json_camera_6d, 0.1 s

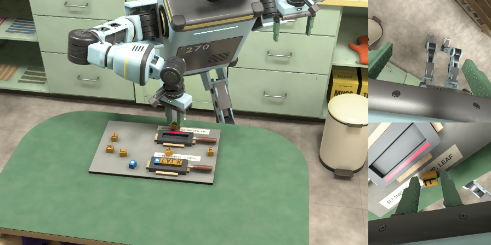R -32 -1 1784, 1 76 65, -83 -36 43, 32. L 367 -300 1810, 2 77 64, -96 20 -22, 110. Camera 1181, -2 -77 -64
{"right": {"position": [-0.032, -0.001, 1.784], "rotation": [-0.561, 0.540, -0.627, -0.827, -0.356, 0.434], "gripper": 0.032}, "left": {"position": [0.367, -0.300, 1.810], "rotation": [0.296, 0.608, -0.737, -0.955, 0.202, -0.216], "gripper": 0.110}}

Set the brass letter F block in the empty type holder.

{"right": {"position": [-0.032, 0.001, 1.787], "rotation": [-0.560, 0.540, -0.628, -0.828, -0.354, 0.434], "gripper": 0.032}, "left": {"position": [0.368, -0.301, 1.810], "rotation": [0.296, 0.607, -0.737, -0.955, 0.202, -0.217], "gripper": 0.110}}
